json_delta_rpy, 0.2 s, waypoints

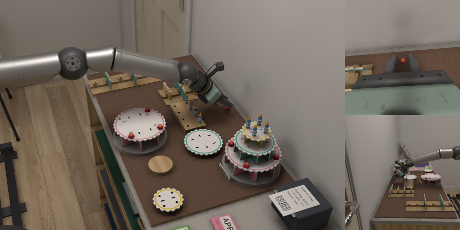R 930 -80 57, 72 0 -69, -1 -100 0, 33. Base. Camera 268 -1200 1004, 30 73 -62, 93 -37 1

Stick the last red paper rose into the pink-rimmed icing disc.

{"arm": {"position": {"x": -0.5, "y": -0.9, "z": -9.0}}, "base": {"forward": 0.1, "left": 0.2, "turn_left": 0.0}}
